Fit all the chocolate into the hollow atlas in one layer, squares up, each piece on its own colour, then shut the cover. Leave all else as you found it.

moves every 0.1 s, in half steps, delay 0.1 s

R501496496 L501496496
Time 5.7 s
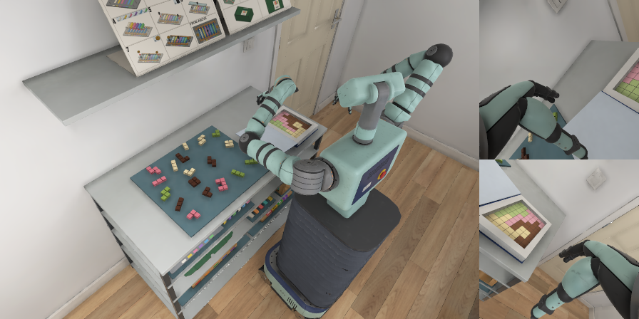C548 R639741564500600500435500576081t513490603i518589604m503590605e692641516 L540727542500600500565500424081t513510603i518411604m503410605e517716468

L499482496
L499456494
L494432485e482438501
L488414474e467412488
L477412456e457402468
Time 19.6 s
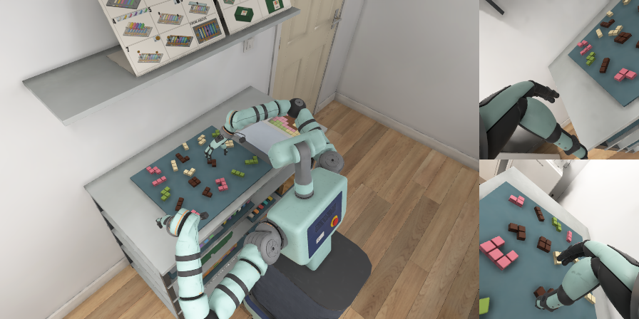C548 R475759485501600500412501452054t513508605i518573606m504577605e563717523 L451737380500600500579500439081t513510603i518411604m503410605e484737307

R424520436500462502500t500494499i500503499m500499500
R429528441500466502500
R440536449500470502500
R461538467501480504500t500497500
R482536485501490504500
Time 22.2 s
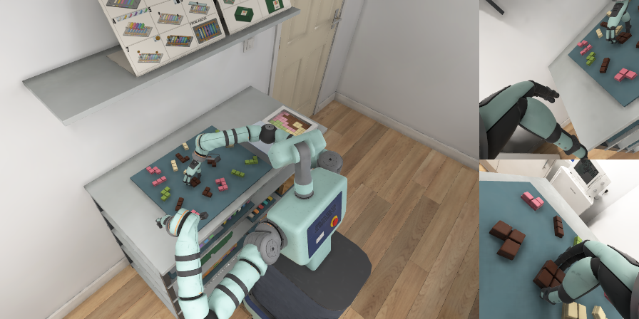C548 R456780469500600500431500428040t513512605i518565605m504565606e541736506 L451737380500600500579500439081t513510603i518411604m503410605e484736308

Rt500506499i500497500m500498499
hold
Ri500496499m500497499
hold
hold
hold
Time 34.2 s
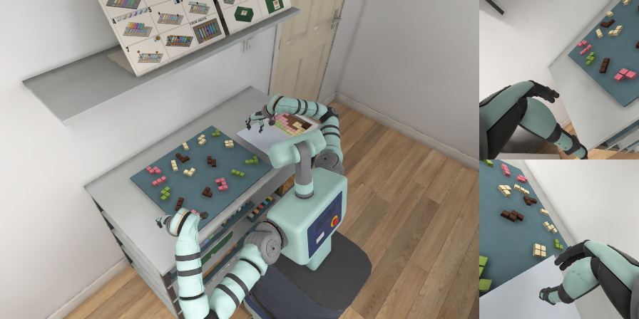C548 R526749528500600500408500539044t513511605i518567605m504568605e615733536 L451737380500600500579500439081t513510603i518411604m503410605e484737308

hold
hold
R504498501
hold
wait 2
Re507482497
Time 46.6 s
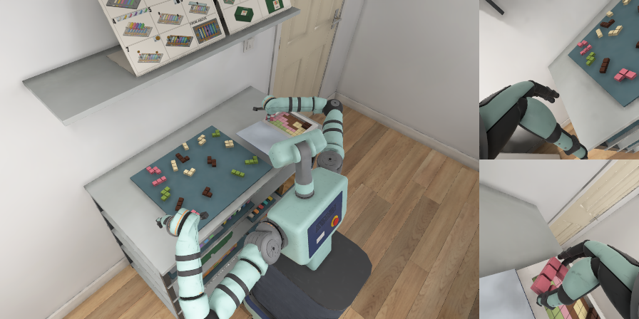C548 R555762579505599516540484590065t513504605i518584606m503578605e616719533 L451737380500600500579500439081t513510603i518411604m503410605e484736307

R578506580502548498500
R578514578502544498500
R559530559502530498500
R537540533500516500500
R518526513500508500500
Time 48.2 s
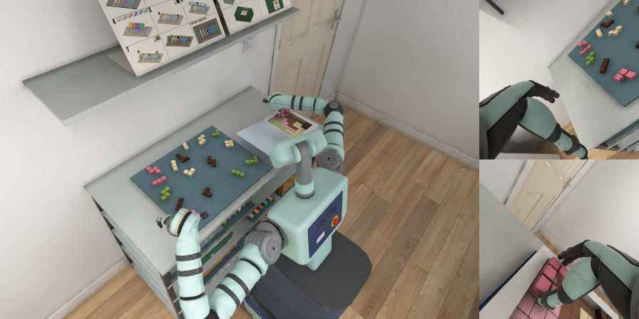C548 R570775594506598518565483574065t513504605i518584606m503578605e618724534 L451737380500600500579500439081t513510603i518411604m503410605e484736307

R502506502
R501500506
hold
hold
hold
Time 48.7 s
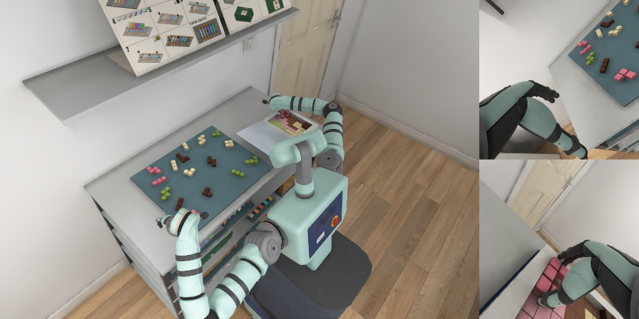C548 R570776595506598518565483574065t513504605i518584606m503578605e618725534 L451737380500600500579500439081t513510603i518411604m503410605e484736307

Rt500502500m500498500
Rt500499500m501500500
Ri500501500m500501500
Rt500498500i500502499m500502500
Ri500501500
Rt500498500i500501500m500502500
R500490498t500495500i500501500m500502500
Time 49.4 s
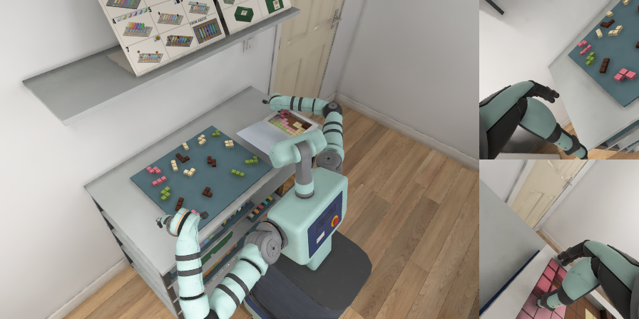C548 R570776595506598518565483574069t513501605i518585606m503580605e618725534 L451737380500600500579500439081t513510603i518411604m503410605e484736307

R501478496i500499500
R501476496i500498500
Ri500497500
hold
hold
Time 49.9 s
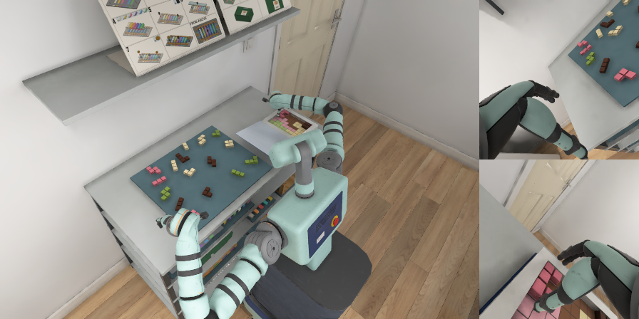C548 R570773595506598518565483574072t512497605i517581606m503582605e618724534 L451737380500600500579500439081t513510603i518411604m503410605e484736307

R497472495
R486448489500496502500t500501500m500499500
R454450474498486502500t500503501
R424462457494478501500t500501500m500498500
R409476448494474501500t500501500m500499500
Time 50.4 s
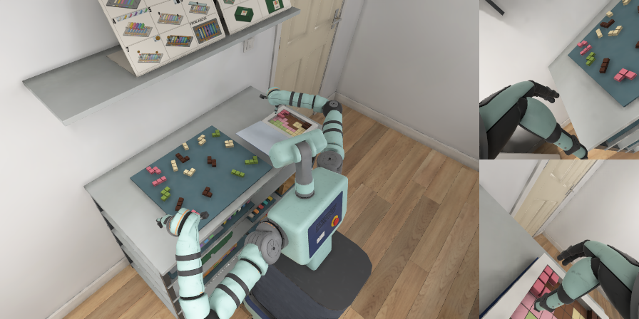C548 R557763588503599515556486582070t513499605i517581606m503580605e614721534 L451737380500600500579500439081t513510603i518411604m503410605e484736307

R408488444494472501500t500503500i500499500e450492506
R411494440494474501500t500501500i500497500m500498500e449492502
R411496438494474501500t500502500i500499500
R411496436494476501500t500500499
R414496433494478501500t500498500i500502500
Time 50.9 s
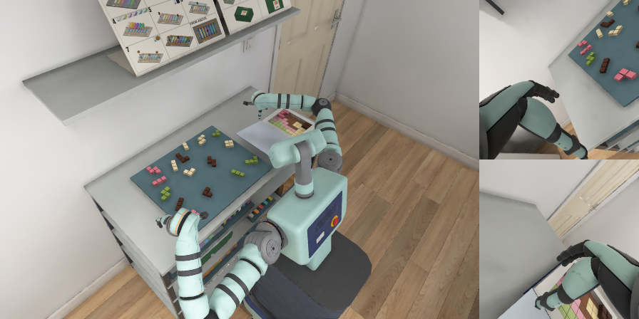C548 R534762574500599511536490593066t513501605i517580606m503579605e600719534 L451737380500600500579500439081t513510603i518411604m503410605e484737308

R416496431494478501500t500503500i500498500m500498500
R417498429494478501500t500502500i500500499
R421496428496478499500i500497500
R423498426496480499500t500499500i500501500
R424498422496482499500t500504500i500498500m500498500
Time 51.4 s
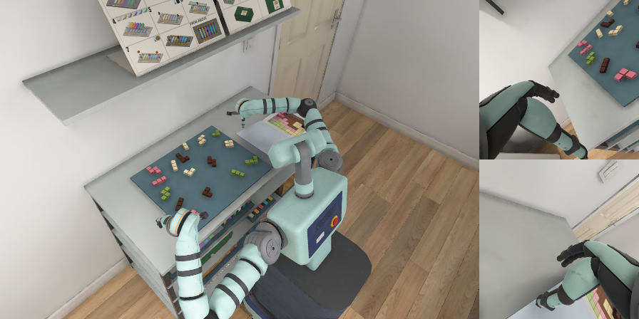C548 R510762554499600506516494598063t513502605i517578606m503577605e582718531 L451737380500600500579500439081t513510603i518411604m503410605e484737307

R426496421496484499500t500501500i500499500m500499500
R429496419496484501500t500502500
R431498417496484501500t500499500i500499500
R435498416496486499500
R437498414496488499500
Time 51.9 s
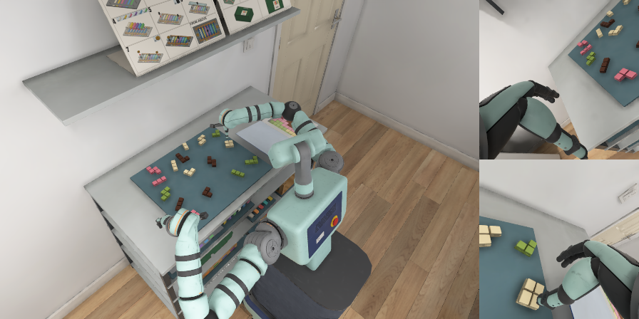C548 R487762529500600502500498600061t513503605i517577606m503576605e563717522 L451737380500600500579500439081t513510603i518411604m503410605e484737307

R438500410498488502500
R440504411498488502500e436514449
R447514416498490500500e440522447
R456522426498492500500
R472528451
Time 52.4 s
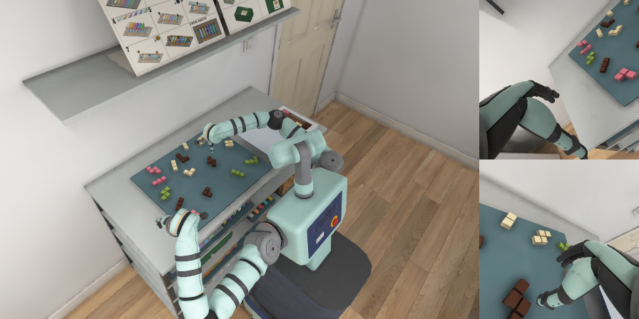C548 R471767506501600500491500600061t513503605i517577606m503576605e546720508 L450737380500600500579500439081t513510603i518411604m503410605e484736307

R488534474
R499520492
R502504498
hold
hold
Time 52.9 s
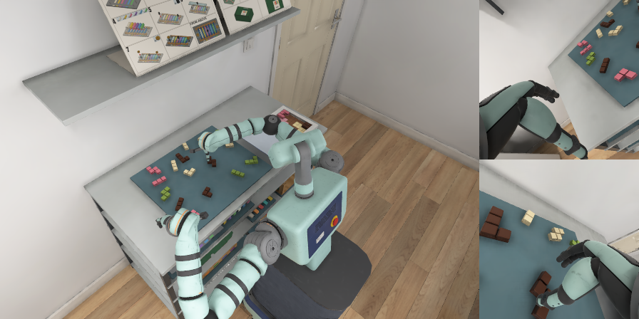C548 R470771504500600500491500600061t513503605i517577606m503576605e543723506 L451737380500600500579500439081t513510603i518411604m503410605e484736307

hold
hold
hold
R506496501
hold
R504496501
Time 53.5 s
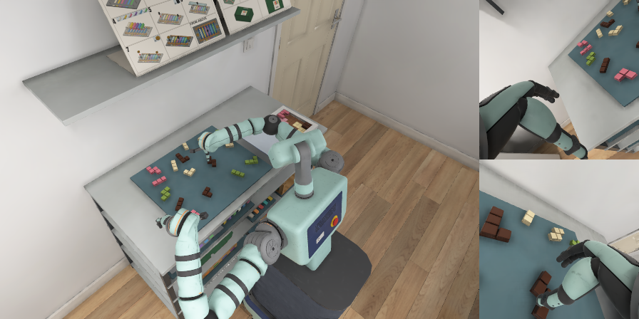C548 R470771504500600500491500600061t513503605i517577606m503576605e543722506 L451737380500600500579500439081t513510603i518411604m503410605e484736307

hold
hold
R504516501500498500500t500503500i500496500m500495500
R504536501
R504534501t500503500i500496500m500495500
R504524501t500503500i500496500
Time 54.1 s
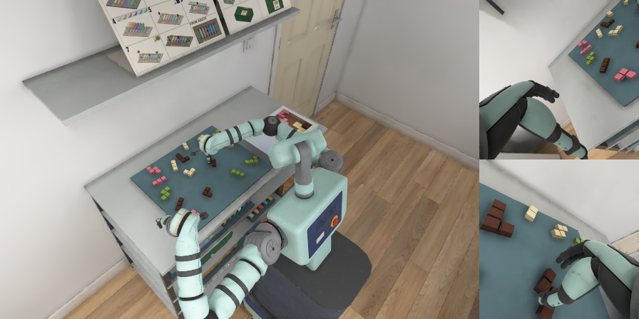C548 R470777505500600500490500600054t513506605i517573606m503571605e543726507 L451737380500600500579500439081t513510603i518411604m503410605e484736307

R504514501t500501500i500501500m501500500
R504508501t500503500i500498500m500498500
Rt500501500m500499500
Rt500501500i500499500
Rt500504500i500498500m500498500
Ri500496500m500495500
Rt500504500m500495500
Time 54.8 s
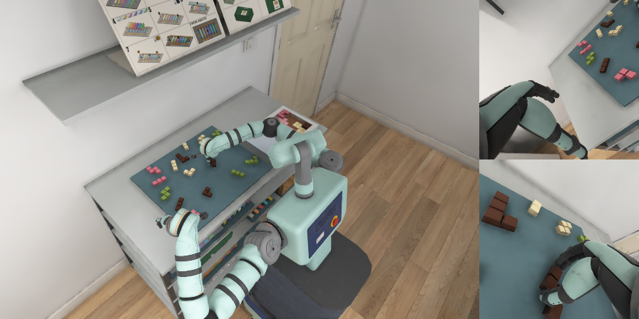C548 R470780505500600500490500600047t513510605i517570606m503568605e543727507 L451737380500600500579500439081t513510603i518411604m503410605e484736307

Rt500504500i501495500m500495500
Rt500504500i501495500m500497500
Rt500499500i500495500m500500499
Rt500502499i500498499m500498499
Rt500506499i500498499
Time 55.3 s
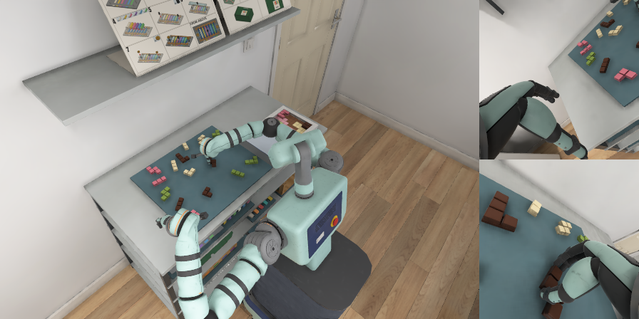C548 R470779505500600500490500600041t513510605i518564606m503564605e543727507 L451737380500600500579500439081t513510603i518411604m503410605e484736307

Rm500498500
hold
Rt500505500i500497500
Rm500497500
hold
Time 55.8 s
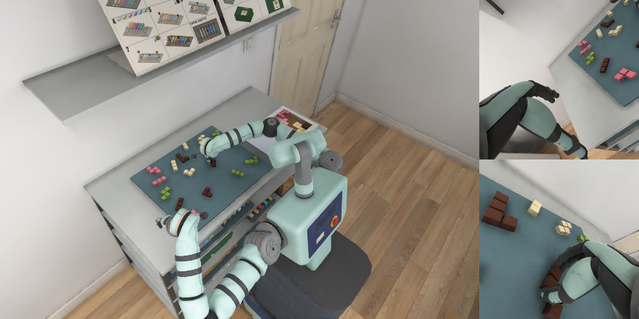C548 R470779505500600500490500600040t513512605i518564605m503564605e543727507 L451737380500600500579500439081t513510603i518411604m503410605e484736307

R504494499
R504472501
R507448505500498500500
R527434519500494500500
R549432537502490500500
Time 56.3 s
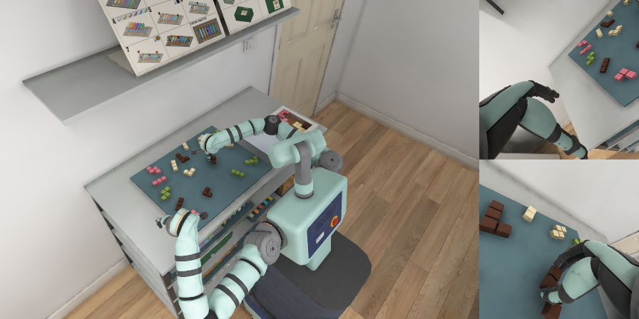C548 R474768508500600501487499599040t513512605i518564605m503564606e546722509 L450737379500600500579500439081t513510603i518411604m503410605e484736307

R566446554504488501500
R578466564504486501500e578496568
R582482567502484500500e586508567
R582492567502484500500e591512560
R584494567504484499500e597516553
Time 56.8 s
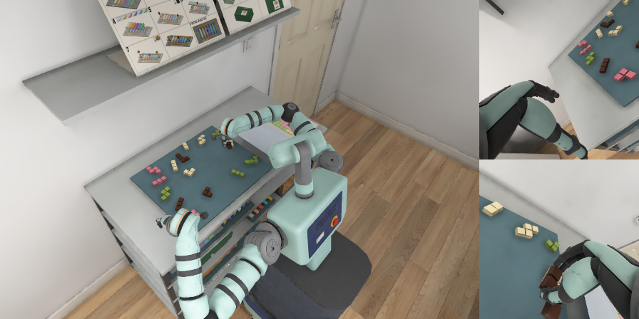C548 R495762525498600504473496596040t513512605i518564605m503564606e570719527 L451737380500600500579500439081t513510603i518411604m503410605e484737308

R584496567504484499500
R584496567504486501500
R582498567504486501500
R582498567504484501500
R582498567504484501500
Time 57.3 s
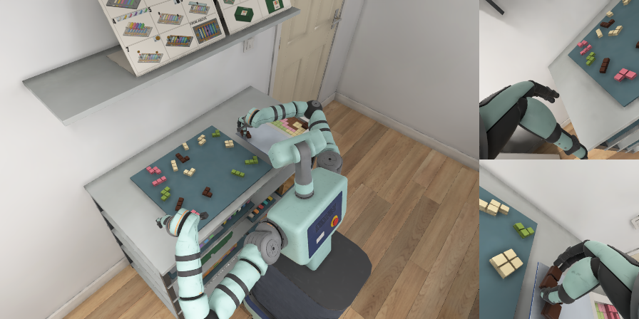C548 R516762542497600507460492591040t513512605i518564605m503564606e600724535 L451737380500600500579500439081t513510603i518411604m503410605e484737307

R582498567504484501500
R582498567504484501500
R582496567504486501500
R582496567504486501500
R582496567504484503500
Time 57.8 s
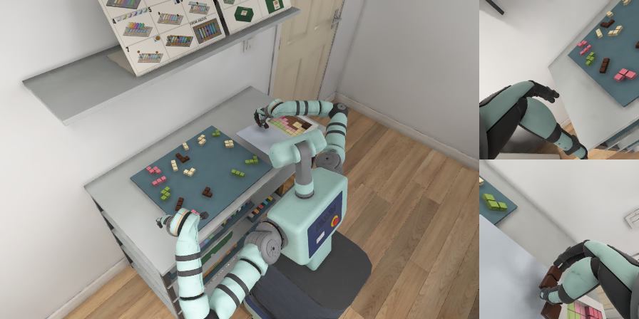C548 R538762560494599511447488584040t513512605i518564605m503564606e629723530 L451737380500600500579500439081t513510603i518411604m503410605e484737308

R582498565504484503500
R582498565504484503500
R580498566502484502500
R580500566502484502500
R580504564504484503500
